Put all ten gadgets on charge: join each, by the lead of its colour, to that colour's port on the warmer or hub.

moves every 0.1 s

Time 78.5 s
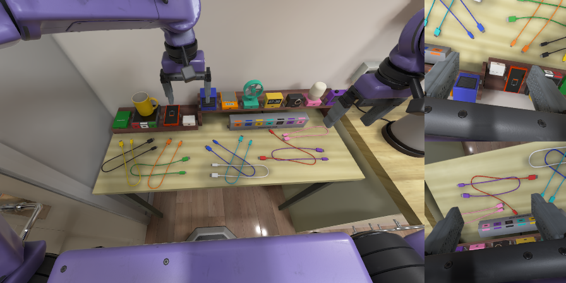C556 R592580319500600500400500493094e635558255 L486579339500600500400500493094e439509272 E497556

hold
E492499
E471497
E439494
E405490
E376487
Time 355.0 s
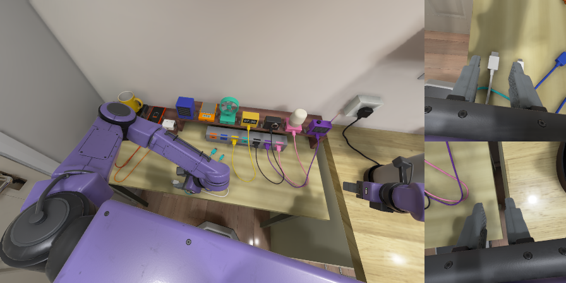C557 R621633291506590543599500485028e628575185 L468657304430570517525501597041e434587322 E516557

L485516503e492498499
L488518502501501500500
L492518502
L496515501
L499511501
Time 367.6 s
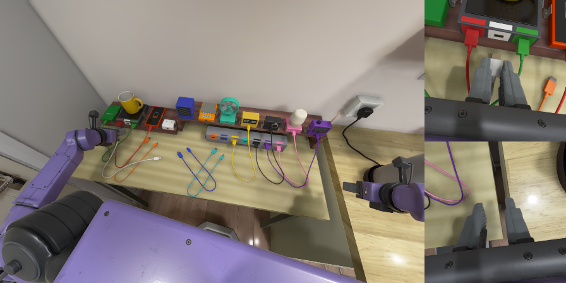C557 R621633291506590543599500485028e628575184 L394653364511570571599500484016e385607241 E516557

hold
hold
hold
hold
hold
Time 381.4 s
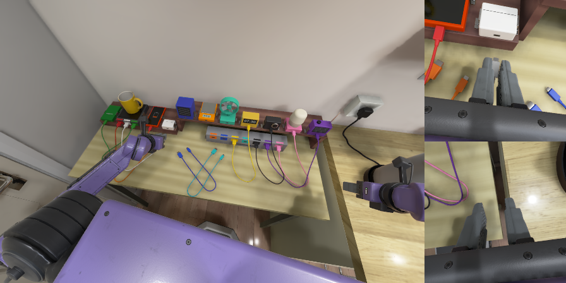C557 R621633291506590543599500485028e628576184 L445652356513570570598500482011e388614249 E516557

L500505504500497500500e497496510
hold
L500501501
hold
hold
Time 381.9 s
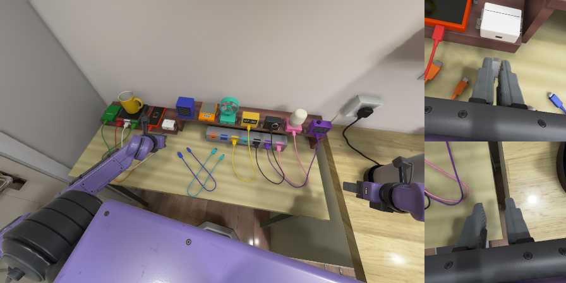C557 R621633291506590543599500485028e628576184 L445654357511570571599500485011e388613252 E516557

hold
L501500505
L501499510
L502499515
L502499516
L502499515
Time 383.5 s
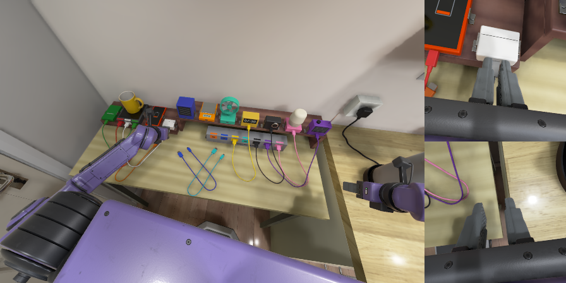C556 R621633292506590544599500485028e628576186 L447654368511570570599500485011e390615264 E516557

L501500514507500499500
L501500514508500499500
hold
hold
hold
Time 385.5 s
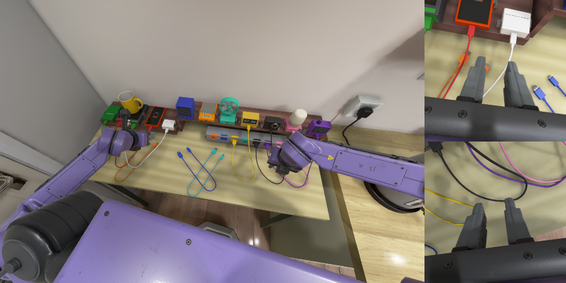C557 R561639313509597522593500462028e626567259 L433638347510576564599500485028e383603241 E516557

R434503523510507496500 L444470463487500503500
R435507523514507494500 L443470463487500502500
R437510522517507492500 L444471463487500502500
R439513522519506491500 L450473467489500502500
R442515522520506490500 L458478472490500502500
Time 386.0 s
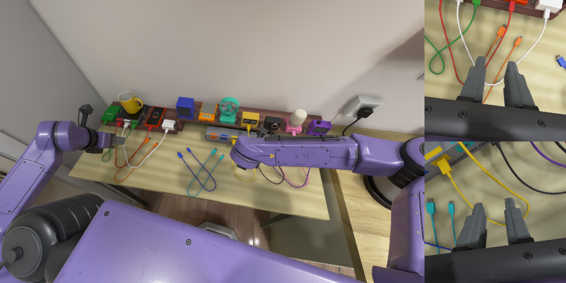C557 R535642322521590538588499453028e601568283 L411626332508586550599500484028e384597225 E516557

R444517522521506489500 L469483479493500501500
R447518521521506488500 L478488486494500501500
R454520518518505489500 L486493491
R463521514515504492520 L492497495
R478520509509503495500 L496499497
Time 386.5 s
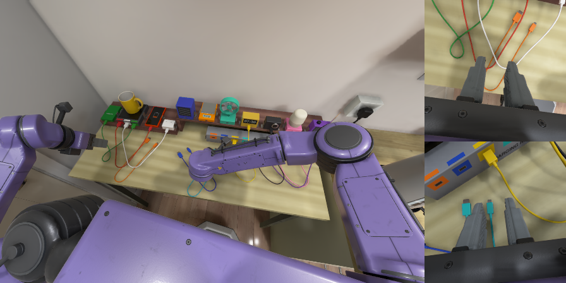C557 R514650330537573557584499446028e569572292 L402621325507590543599500484028e385593221 E516557

R490518505
R498514502
R501509500 L501499500
hold
hold
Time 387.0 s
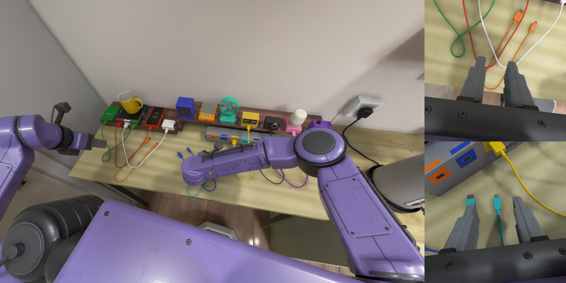C557 R511655331540570559583500444048e562576292 L401621325507590543599500484028e384593221 E516557

hold
hold
hold
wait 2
R503504504501501500488
R505508508
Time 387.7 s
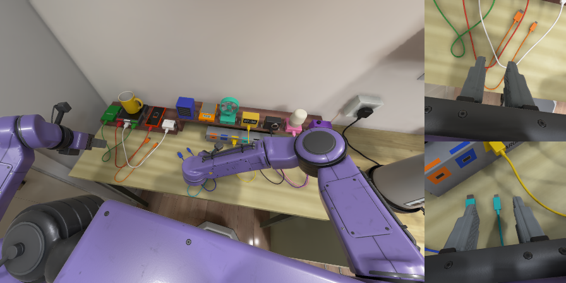C557 R512656331540570560583500444043e563576292 L401621325507590543599500484028e385593221 E516557

R508514511500502500500
R508517512
R507519509
R504518506500501500500
R502515502
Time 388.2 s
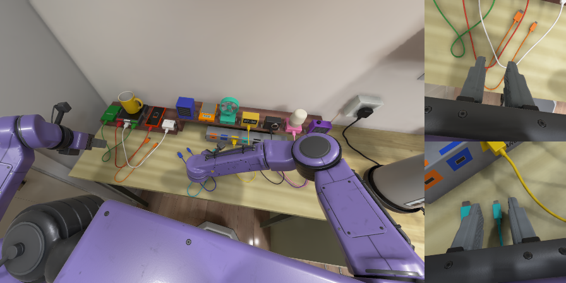C557 R514662335541570559582500443036e563581291 L401621325507590543599500484028e385593221 E516557

R500511500
R500507500
R500504500
hold
hold
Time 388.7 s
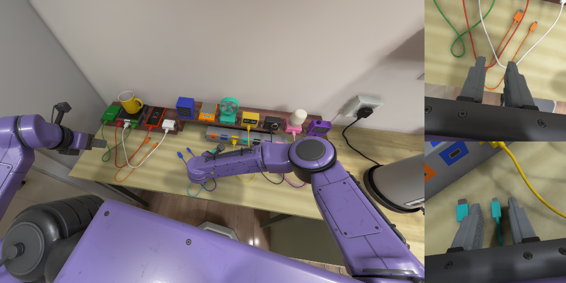C557 R514665335541570559582500442036e562583291 L401621325507590543599500484028e385593222 E516557

R500501500500500500464
hold
hold
hold
hold
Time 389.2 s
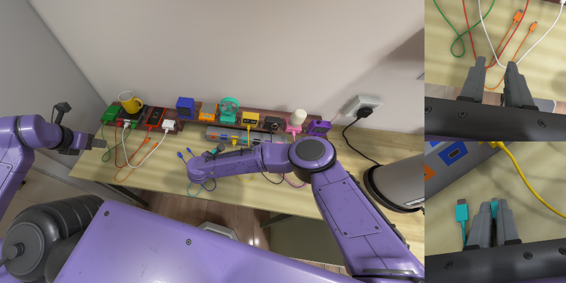C557 R514665335542570559582500442011e562583291 L401621325507590543599500484028e385593222 E516557

hold
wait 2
R500492501500499500500
R500483501500497500500
R500470502500492500500
R501462503500487500500
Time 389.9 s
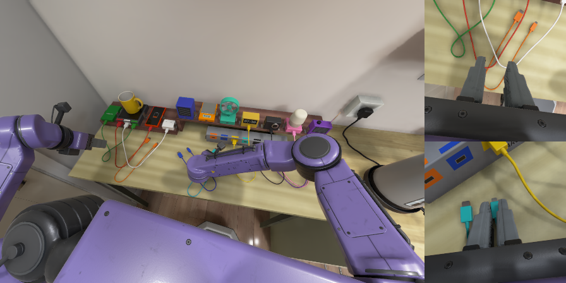C557 R514661335540570560583500445011e564580292 L401621325507590543599500484028e385593221 E516557

R502454506500482500500
R504449510500479500500
R505447515500478500500
R506449519500478500500
R506462525501481500500
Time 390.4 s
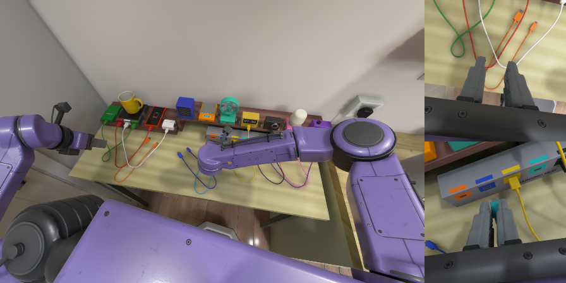C557 R516641340521570568595500470011e578566291 L401621325507590543599500484028e385593221 E516557

R506477530501485500500
R505491529501490500500
R504498524
R502501515500497500500
R502501509
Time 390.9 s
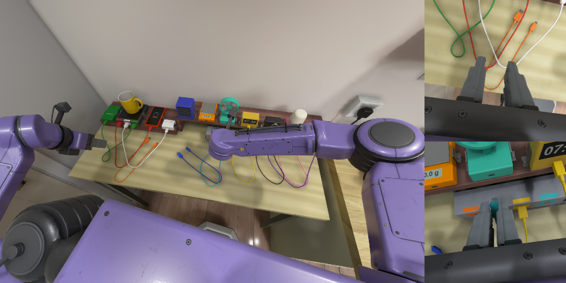C557 R517635350511569571599500484011e585565289 L401621325507590543599500484028e385593221 E516557

hold
hold
hold
hold
hold
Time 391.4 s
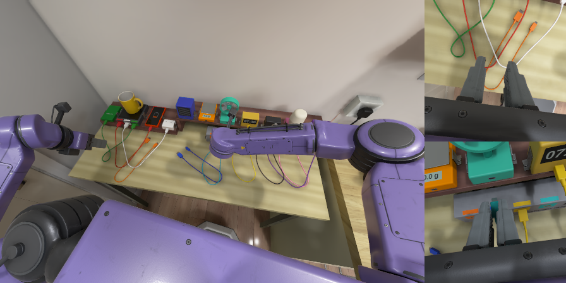C557 R518636351511569571599500485011e586565289 L401621325507590543599500484028e385593221 E516557

hold
hold
hold
hold
R501500505
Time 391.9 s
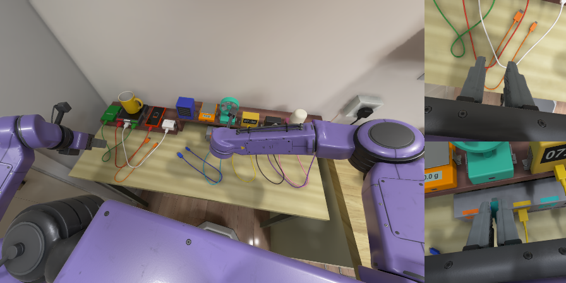C557 R518636351511569571599500485011e586565289 L401621325507590543599500484028e385593221 E516557

R502500510
R502500514
R502500515
R503500514
R503500512
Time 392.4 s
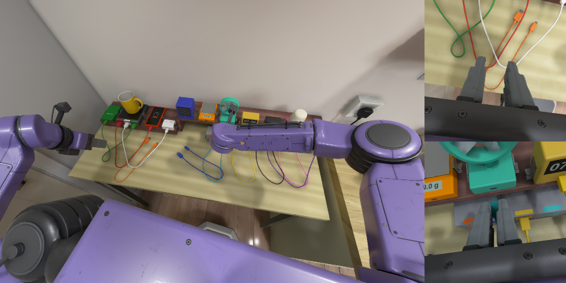C557 R518636356511570571599500485011e585566289 L401621325507590543599500484028e385593221 E516557

R502500510
R501500508
R501500507
R501500507501500500500
R502500510
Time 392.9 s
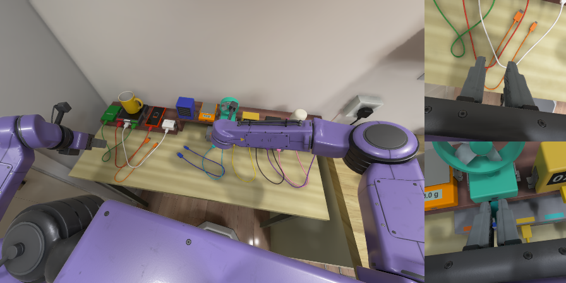C557 R519636359511570571599500485011e585567290 L401621325507590543599500484028e385593222 E516557

R503500514502500500500
R504500518
R503500520
R503501519505500499500
R503501518507500499500
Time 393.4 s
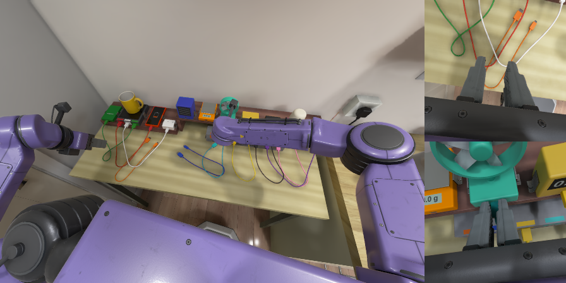C556 R519636363511570571599500485011e584568292 L401621326507590544599500484028e385593223 E516557

R503501518508500499500
hold
hold
hold
R501500509500500501500
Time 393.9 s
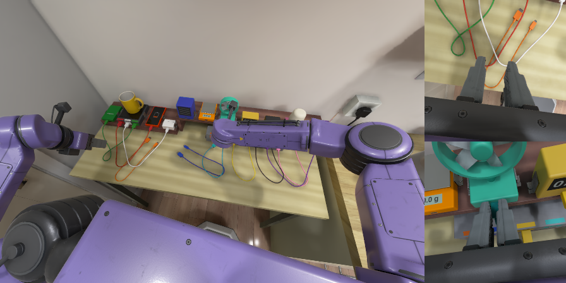C556 R519636363511567573599500485011e584568292 L401620326507590544599500484028e385593224 E516557

R500500502497500501500
R500500500497500501500
R499500500498500501517
hold
hold
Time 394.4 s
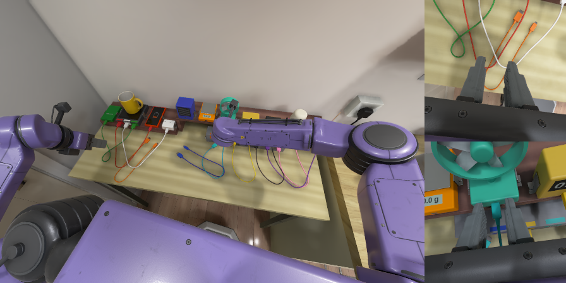C557 R519636361511570571599500485028e585567290 L401621325507590543599500484028e385593221 E516557

hold
R500498499
R500493496
R499486491
R494482479
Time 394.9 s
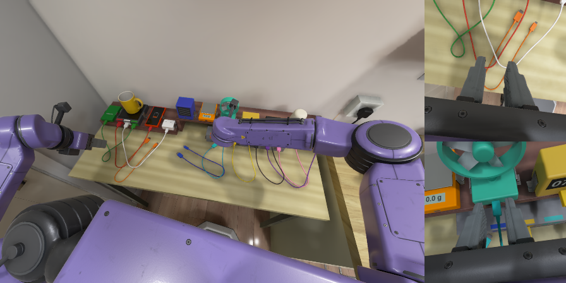C557 R519633359510570571599500485028e585566289 L401621325507590543599500484028e385593221 E516557

R489482468500501500500
R480489459500504500500
R473497457500508499500
R469507464500514499500
R468514475500518499500
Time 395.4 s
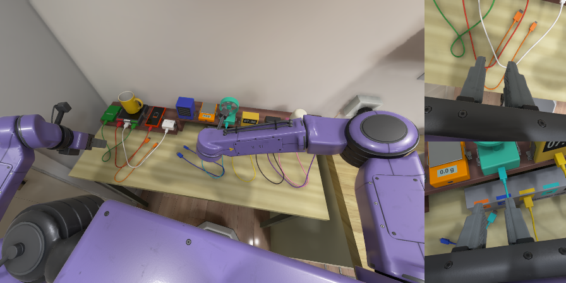C557 R510631344518570570597500476028e579561291 L401621325507590543599500484028e384593222 E516557

R470520487500521500500
R474526495500522500500
R482535502500521500500
R490543508500519500500
R498544511500514500500
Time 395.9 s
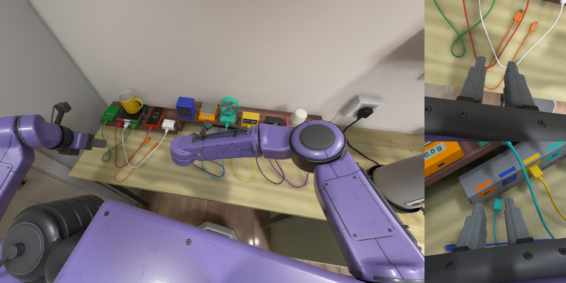C557 R501644344537569561586500448028e557569292 L401621325507590543599500484028e385593221 E516557

R503541512500509500520
R504532509500505501500
R503523505
R501514502
R501508501
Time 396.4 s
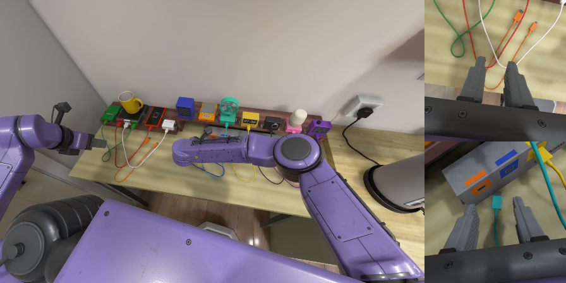C557 R502655346541570559582500443048e551579291 L401621325507590543599500484028e385593221 E516557

hold
hold
hold
hold
R503504504500501500497
R505508508500501500496
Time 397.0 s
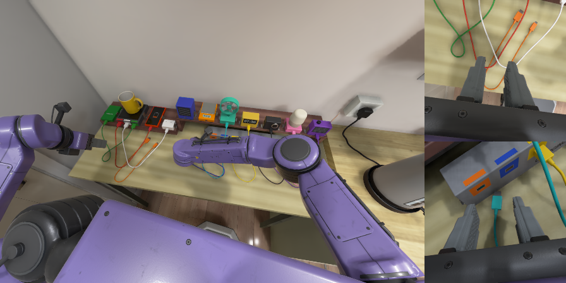C557 R503656347541570559582500443044e551580291 L401621325507590543599500484028e385593221 E516557

R507513511
R508517512500501500497
R507518509
R504518506500501500497
R501515502
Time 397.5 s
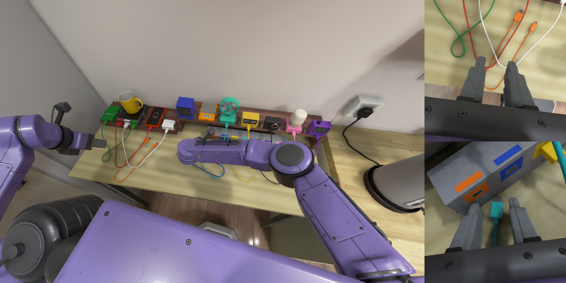C557 R505663351542570558581500441038e550585289 L401621325507590543599500484028e385593221 E516557

R500511500500500500497e499512497
R500507500e500511498
R500504500500500500497e502510498
hold
R501501500500500500497
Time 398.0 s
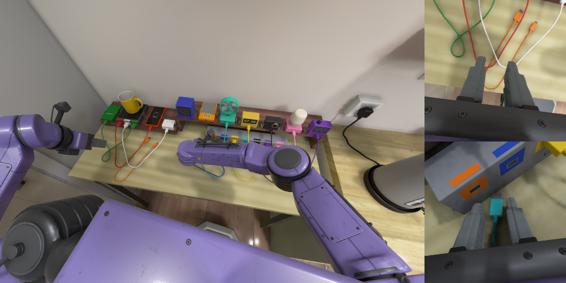C557 R505665351542570558581500441029e550589288 L401621325507590543599500484028e384593222 E516557

hold
R501501500500500500497
hold
R501501500500500500497
hold
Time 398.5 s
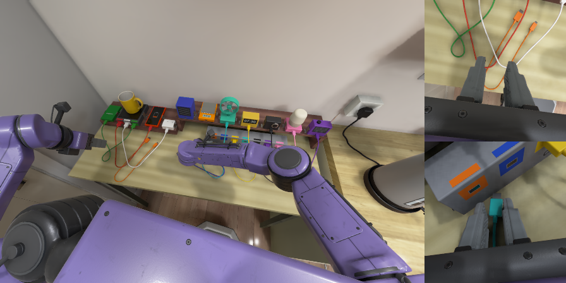C557 R505665351542570558581500441024e550589289 L401621325507590543599500484028e385593222 E516557

R500501500500500500497
hold
R500501501500500500497
hold
R500501501500500500497
hold
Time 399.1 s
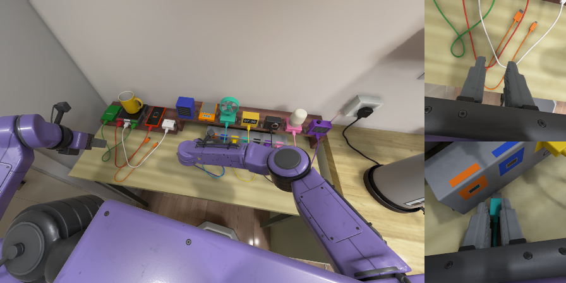C557 R505665351542569558581500441018e550589289 L401621325507590543599500484028e385593222 E516557

hold
hold
R501501501500499500491
R501501501500499500491
R501501502500500500492
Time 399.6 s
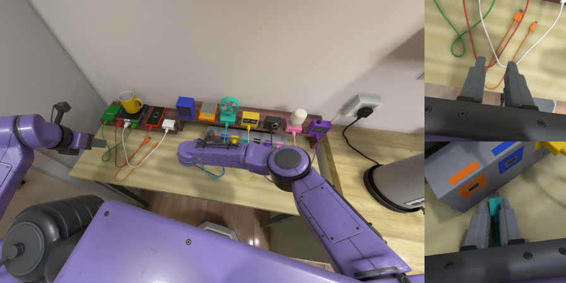C556 R505665351542570558581500441016e550589289 L401621325507590543599500484028e385593222 E516557

R501501503500500500492
R501501502500500500492
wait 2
R499495497
R498489490500499500500
R496477480500497500500
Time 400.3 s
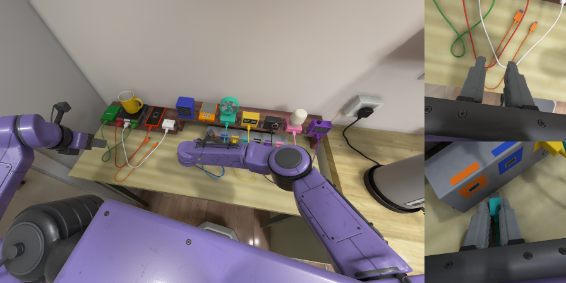C557 R505664349542570558581500442016e551588289 L401621325507590543599500484028e385593221 E516557

R496468472500494500500
R497459466500491500500
R501454463500488500500
R508455460500486500500
R518460460500484500500
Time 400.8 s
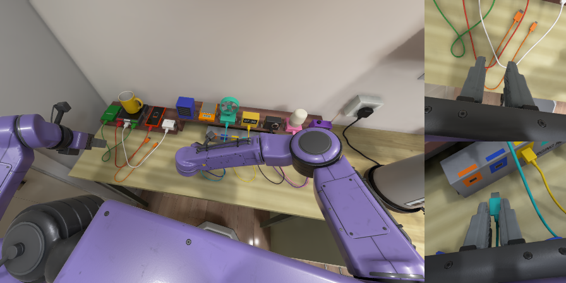C557 R504648337533570564588501453016e561574292 L401621325507590543599500484028e385593221 E516557

R533473465500482499500
R546486473500482499500
R554502486500482499500
R557513499499484500500
R556521510499487500500
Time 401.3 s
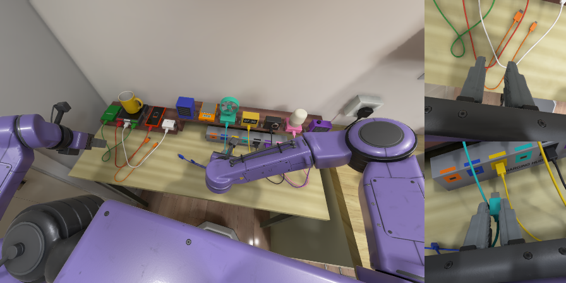C557 R521643328517569570597500476016e586565289 L401621325507590543599500484028e384593222 E516557

R553524518499491500500
R545524521500494500500
R535522521
R523518518
R513514515
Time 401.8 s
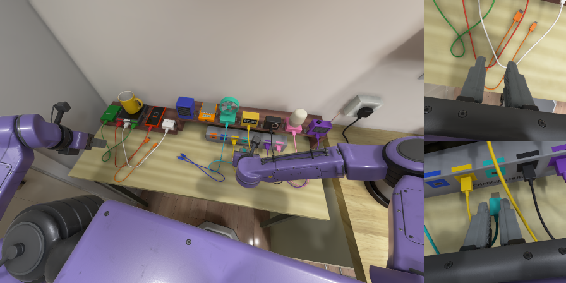C557 R538652335511570571599500485016e602570282 L401621325507590543599500484028e384593221 E516557

R506509510
R502505506
hold
R500501501
hold
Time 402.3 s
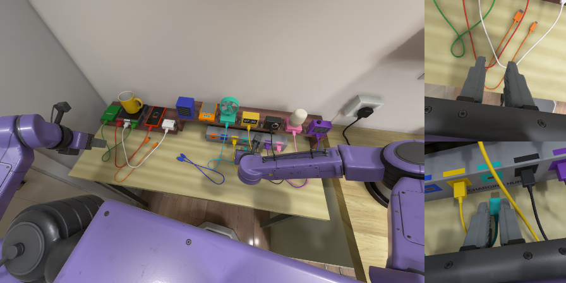C557 R540655338511570571599500485016e603571282 L401621325507590543599500484028e385593221 E516557

hold
hold
hold
hold
hold
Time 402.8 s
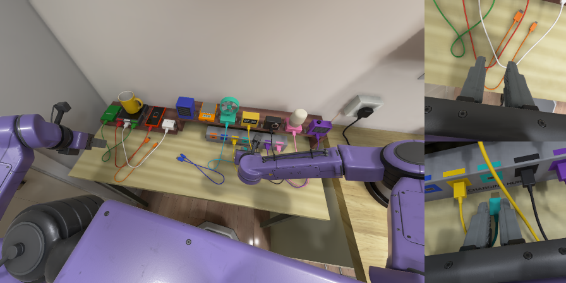C557 R540655338511570571599500485016e603571282 L401621325507590543599500484028e385593221 E516557

hold
hold
hold
R501500503500499500500
R501500507500497500500
R502500511500495500500
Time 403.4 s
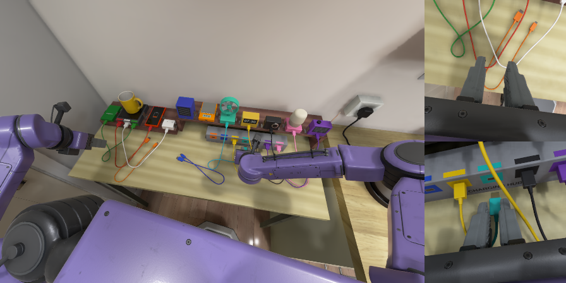C557 R540655339510570571599500486016e603571281 L401621325507590543599500484028e385593221 E516557

R502500512500494500500
R502500511500495500500
R502500509500496500500
R501500508
R501500507
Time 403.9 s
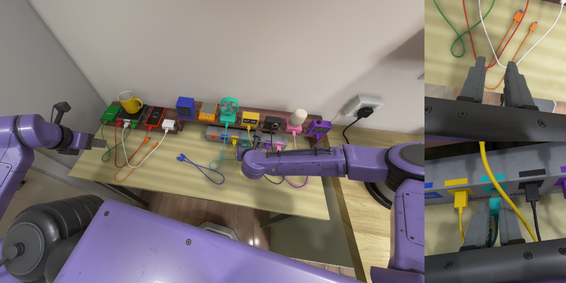C557 R541655343506570571600500492016e605572280 L401621325507590543599500484028e384593221 E516557

R501500506
R501500507501500500500
R502500510502500500500
R502500513
R503499517502500500500
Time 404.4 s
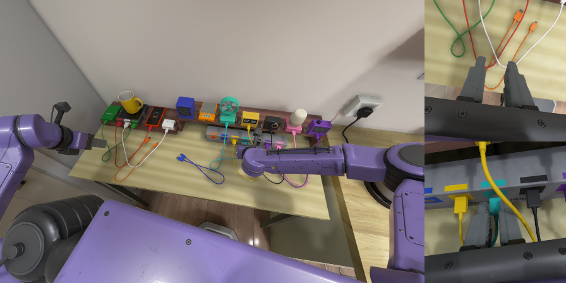C556 R541655346505569572600500493016e604572281 L401620325507590543599500484028e385593222 E516557

R503499520
R503500520505500499500
R502500519508499499500
hold
R502501515 L500502504
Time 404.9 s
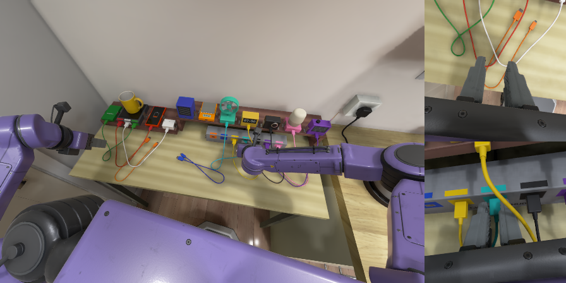C556 R541655349505567574600500493016e604573283 L401620326507590544599500484028e385593223 E516557

hold
R502501515503500499500
hold
hold
hold
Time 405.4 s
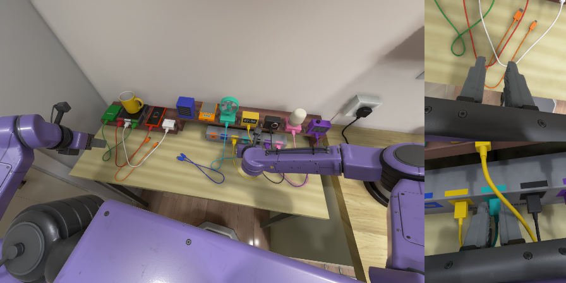C556 R541655349506567574600500492016e604573283 L401620326507590544599500484028e385593223 E516557

R501500508499499500500 L507504508499497500500
R500499502496499501500 L513507512498493500500
R500499500 L523511517497488500500
R500499500498500500512 L531513519496485500500
L538515519495481500500
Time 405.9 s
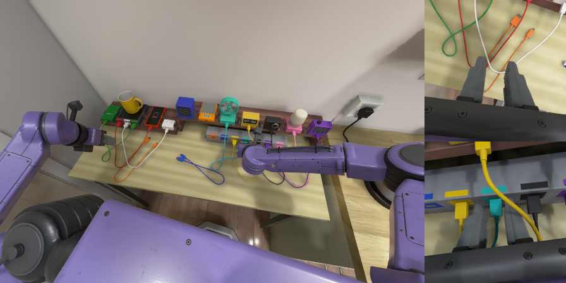C557 R541654347505569572600500492028e604572280 L408624329501591541600500497028e381592227 E516557

R500499499 L543517520496479500500
R500493496 L546518520497477500500
R499486491 L549520518499476500500
R497479480 L550520515501476500500
R496475468498500501500 L551520511502476501500
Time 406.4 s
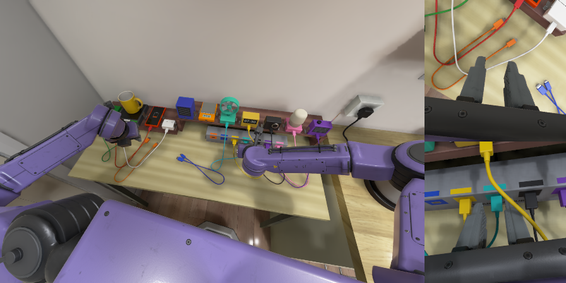C557 R541650343506569572600500493028e605569280 L428632337489593536596500529028e375585254 E516557

R499469459494502501500 L550519507504476501500
R506465455489504501500 L550519504506476502500
R516462456484505502500 L549519502507477503500
R526462460481505502500 L548519500508478504500
R538467466481505502500 L547519496508478505500
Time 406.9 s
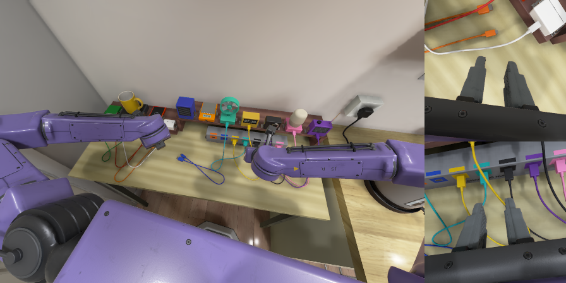C557 R546636326507581558599500487028e614558272 L447640339472588537581501559028e385562292 E516557

R547473471483504502500 L547518493509479506500
R555480476486502502500 L546517489510480508500
R560485480488501502500 L544517486510481509500
R562488482490500502500 L542517484510482510500
R563490483490501502500 L540517484509482511500
